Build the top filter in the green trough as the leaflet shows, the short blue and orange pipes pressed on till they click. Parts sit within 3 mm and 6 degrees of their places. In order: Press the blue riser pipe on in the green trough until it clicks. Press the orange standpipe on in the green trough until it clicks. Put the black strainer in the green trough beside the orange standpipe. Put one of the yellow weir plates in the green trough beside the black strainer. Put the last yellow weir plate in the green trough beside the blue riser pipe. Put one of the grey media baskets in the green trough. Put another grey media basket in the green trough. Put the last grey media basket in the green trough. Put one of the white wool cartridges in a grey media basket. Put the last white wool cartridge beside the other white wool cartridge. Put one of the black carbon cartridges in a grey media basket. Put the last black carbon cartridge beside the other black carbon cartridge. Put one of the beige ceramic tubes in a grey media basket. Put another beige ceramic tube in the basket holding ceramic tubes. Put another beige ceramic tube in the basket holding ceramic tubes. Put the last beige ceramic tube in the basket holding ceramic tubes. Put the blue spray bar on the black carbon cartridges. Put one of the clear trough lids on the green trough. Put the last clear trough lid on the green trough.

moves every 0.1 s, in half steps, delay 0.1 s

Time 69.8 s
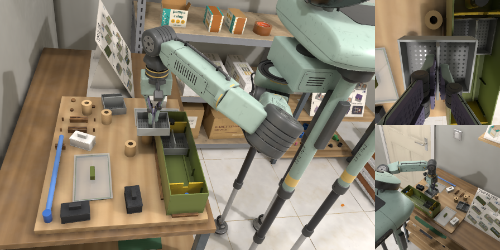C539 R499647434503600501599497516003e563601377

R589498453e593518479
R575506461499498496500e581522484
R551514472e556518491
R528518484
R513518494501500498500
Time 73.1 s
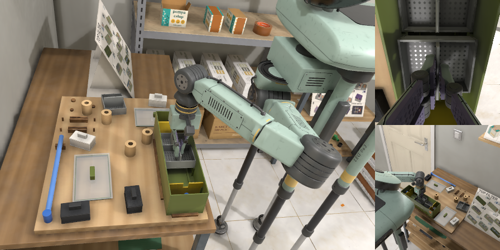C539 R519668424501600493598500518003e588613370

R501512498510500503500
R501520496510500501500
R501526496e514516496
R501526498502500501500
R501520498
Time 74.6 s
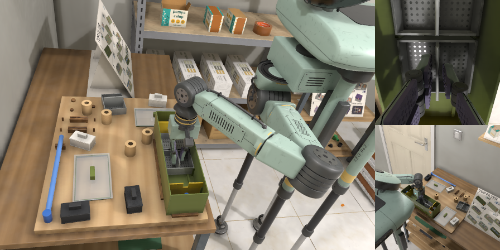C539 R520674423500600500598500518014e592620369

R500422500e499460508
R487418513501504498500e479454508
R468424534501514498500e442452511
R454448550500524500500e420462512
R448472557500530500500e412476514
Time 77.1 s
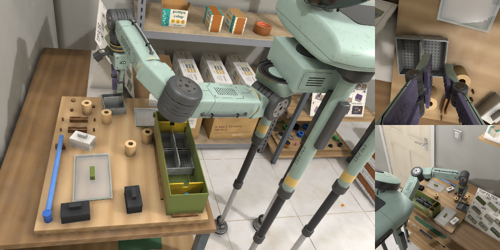C539 R461661488501600500538500407014e511614414

R485518514501502503500
R495510503
hold
hold
R500500500500500500500
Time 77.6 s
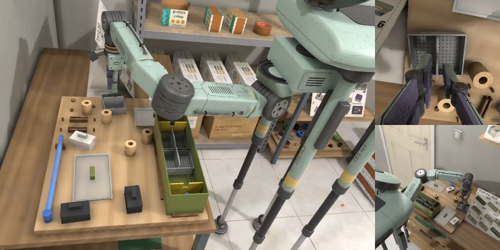C539 R457664492500600500534500406014e508616419

R500510500500500500504
R500528500e498508499
R498540499e499514496
R498546499e500520494
R500542500e499518496
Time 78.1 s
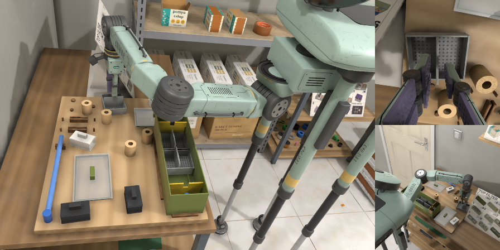C539 R457669492500600500534500406018e508618418

R500534500
R500522500
hold
hold
hold
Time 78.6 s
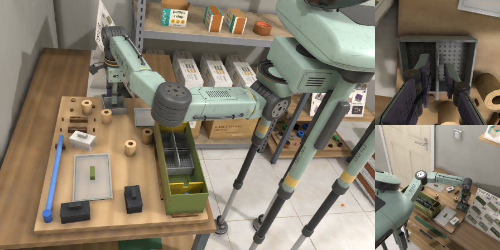C539 R457677492500600500534500406018e508622418

hold
R500500500500500500482
hold
hold
hold
hold
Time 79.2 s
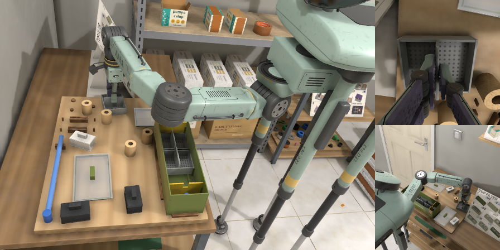C539 R457677492500600500534500406004e508622417

hold
R500496500
R500472500
R501444498
R506418494500498500500e508456501
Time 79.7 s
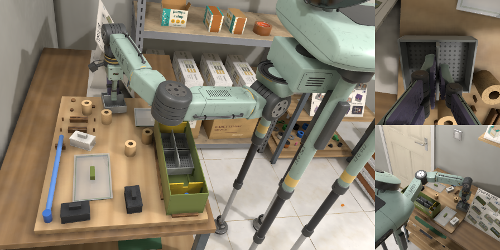C539 R457673492500600500534500406003e508621418

R514404483500492500500e514448494
R529412461498480499500e528454471
R544434441499470497500e541462450
R552456429499466497500e549472438
R556474424499462497500e555482434
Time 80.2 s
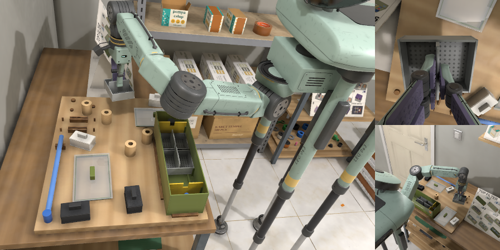C539 R464652482500600500549500413003e514609412

R559488420499460497500e562488432
R560496418499460497500e566492433
R559500420499460496500e569496436
R559502420497460495500e574496440
R560502418497460495500e580498442
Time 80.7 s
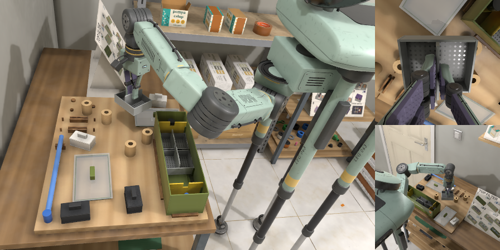C539 R480649461501600499577498436003e531606393

R559502420499462497500e582500447
R560502418499462497500e588502448
R560502418499460497500e592502456
R559502422499460496500e592502462
R559500422499460496500e595504467
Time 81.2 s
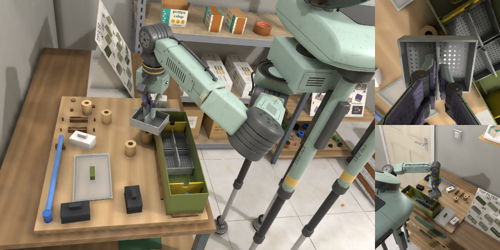C539 R495649439503600499595497468003e554606379

R559500420499460497500e597506472
R559500420499462497500e600508477
R559500420501462498500e607486493
R559502420501464496500e613472503
R559500420499470497500e603486506
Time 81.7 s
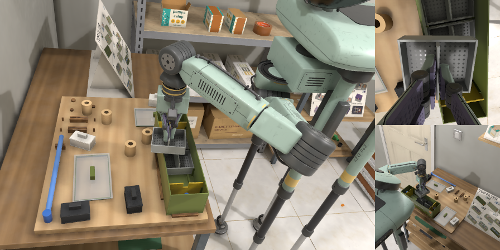C539 R511650418505600501600495504003e582606372

R555500427499478497500e585508504
R544500443499488497500e562514503
R526502464e537510502
R512506483
R504510495500500500500
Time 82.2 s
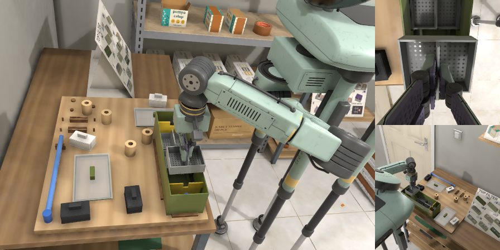C539 R523650402506600501598494518003e602607373

R500508500
R500506500
hold
hold
hold
R500508500
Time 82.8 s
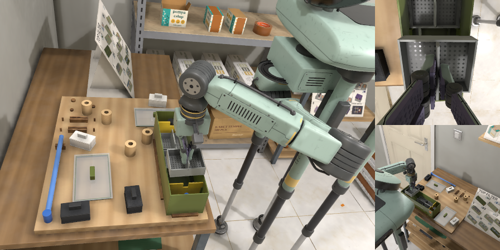C539 R523652402506600501598494518003e603608373

R500514500
R500514500
R500510500
R496506499
R494504498
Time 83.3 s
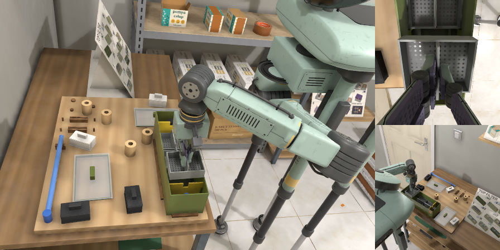C539 R523654402506600501598494518003e603610373

R498506499499500504500
R502510501498500508500
R504522501499500508500e523514501
R504538501500500506500
R504546501
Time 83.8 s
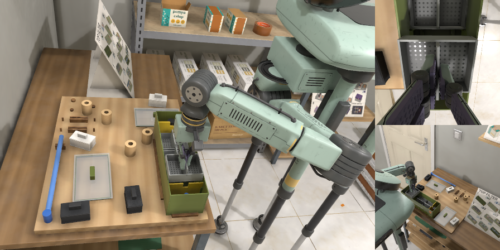C539 R523659402501600501598499518003e606612372

R503544499499500502500
R501536498
R501528498
R500530500e503510499
R501534503e504508499
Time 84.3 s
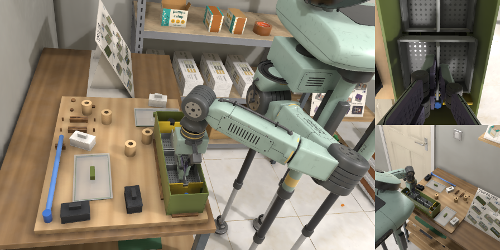C539 R523669402500600501598500518003e608618372

R500530500
R500524500
R500512500
hold
hold
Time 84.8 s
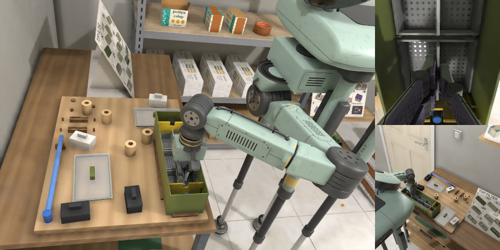C539 R523675402500600500598500518003e608621371

R500504500500500500510
R499504502500500500508
hold
hold
R501484498
R501462498
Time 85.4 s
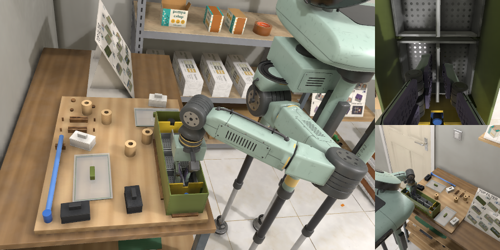C539 R523675402500600500598500518014e608621371

R500438500
R500420500e498456508
R483418507500494500500e477446507
R456428519500486500500e444444503
R432452529501478498500e418450501
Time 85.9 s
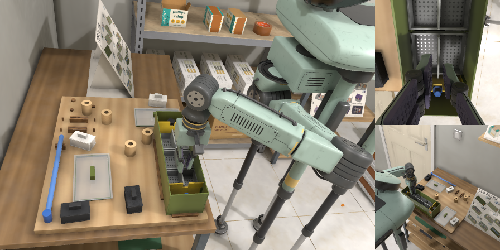C539 R522658403499600500598501520014e606612373

R418476534501470498500e406454504
R417498536500464500500e412464507
R418508534499462502500e415472510
R416512534499462502500e415484510
R416516532499464502500e408512506
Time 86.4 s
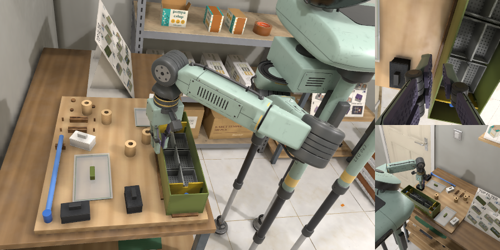C539 R502653412501600500589499546014e583601374

R418518532499464502500e412520507
R417518536501462503500e413510516
R419516535499462502500e421496525
R418516534499462502500e421494531
R416518534499464502500e422498534
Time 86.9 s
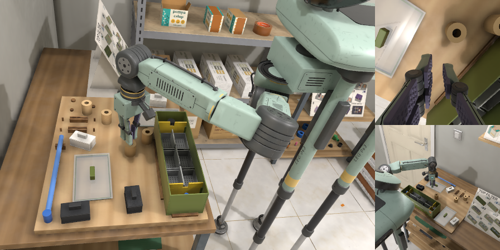C539 R480657421501600500568499573014e559602378

R418518532499464502500e428500536
R418518534499462502500e426502541
R418518534499462502500e427506544
R418518532499466502500e431510545
R420518533499474502500e432514549
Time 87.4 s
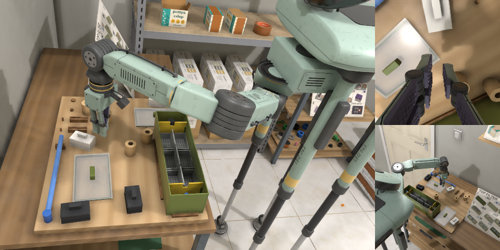C539 R457661430501600500539500592014e538602390

R432516529499482502500e444516543
R452510518e462510532
R472506510
hold
hold
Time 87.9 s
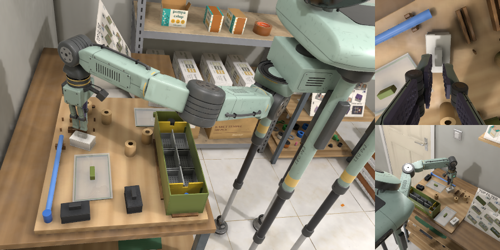C539 R442664437500600500525500597014e524605400

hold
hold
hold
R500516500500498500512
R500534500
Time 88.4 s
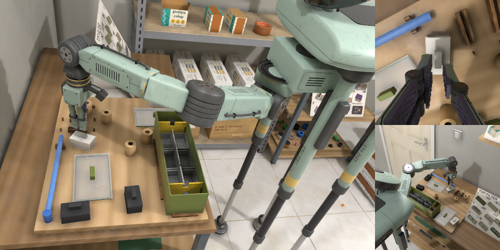C539 R442665437500600500525500597014e524605400

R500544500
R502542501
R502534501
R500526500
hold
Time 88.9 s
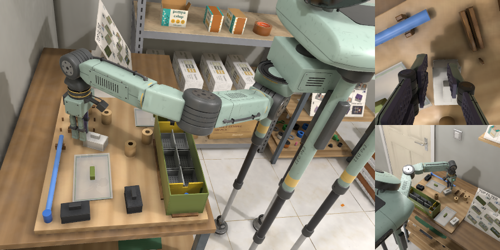C539 R442675437500600500524500597026e524611398

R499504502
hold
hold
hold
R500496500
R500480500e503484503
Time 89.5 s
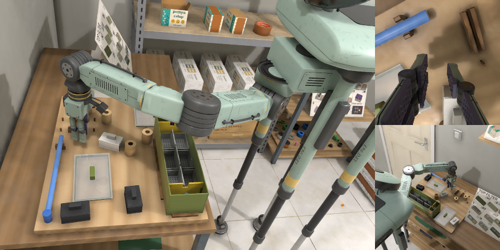C539 R442676437500600500525500597026e523611398

R500460500e507474504
R500444500e506472506
R500442500e504476508
R500464500e503486505
R501494498e500500500
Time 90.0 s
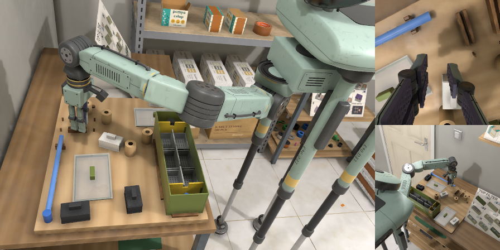C539 R442664437499600500525500597026e524606400

R501506498e501502498
R500504500
hold
hold
R510486501
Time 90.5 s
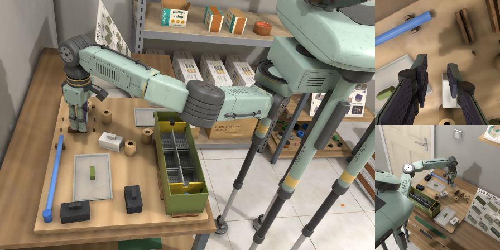C539 R442664437500600500525500597026e524606400

R527472502
R553482506502498501500
R575502509e546506454
R579514509500498500500e546514454
R571516508501498498500
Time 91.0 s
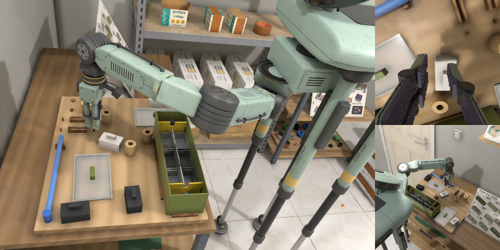C539 R455662439499600500524500597026e531604394

R549514505501498498500
R532510504
R516506503
hold
hold
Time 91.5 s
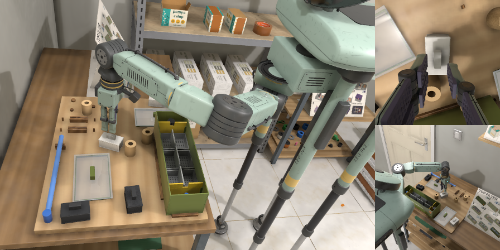C539 R464664440499600500522500597026e539605388

hold
R500516500
R500534500
R500544500e497514497
R500540500
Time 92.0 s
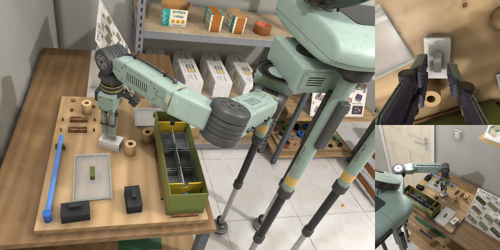C539 R464669440500600500523500597026e538607387

R500532500
R500526500
R500514500
hold
hold
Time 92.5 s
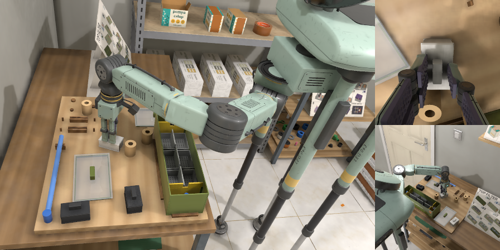C539 R464676440500600500523500597026e538610386

hold
R500502500500500500474
hold
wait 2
R500500500
hold
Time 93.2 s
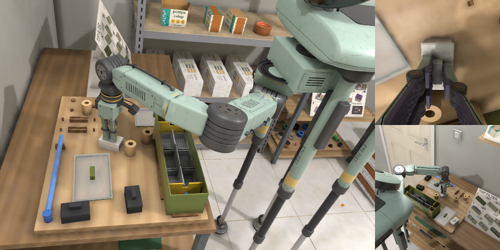C539 R464676440500600500523500597012e537610386

hold
hold
R500496500
R500474500
R501446498
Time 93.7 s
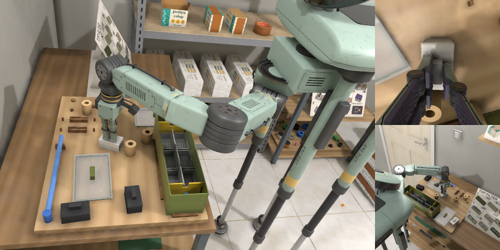C539 R464676440500600500523500597011e538610386

R508418496500506500500e513460506
R518402491501512498500e519452506
R533414483499524497500e531462495
R548440474499532496500e541480484
R561458467499538496500e550492476
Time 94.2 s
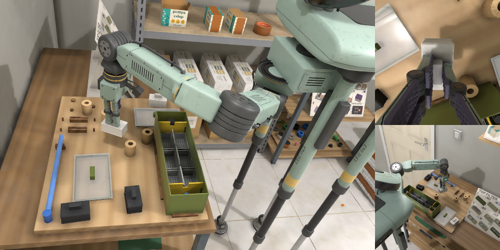C539 R468656438500600500532500595011e542601387

R565472466497538495500e555498473
R568484465497538495500e557504472
R569490463497538495500e560510471
R572496460497538495500e562514472
R571498462497538495500e564518472
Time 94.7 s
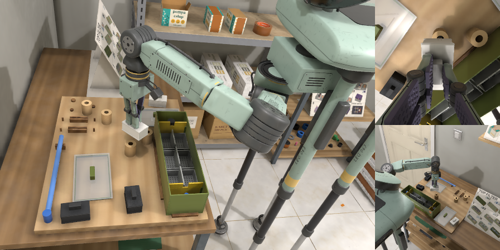C539 R486648428502600498563500578011e558601379

R571500462497538497500e567520475
R571502462497538497500e569516480
R571502462497538497500e577498489
R569500463497538495500e582494493
R571500462497538497500e585500496
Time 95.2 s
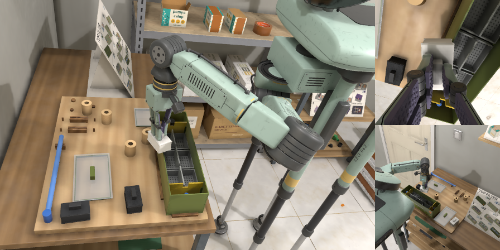C539 R505648418503600494586501551011e577605373

R570500464497536497500e590496502
R573500463497534497500e599494507
R571500462499528497500e598490517
R556500470498516499500e579496517
R538500481498506499500e548506509
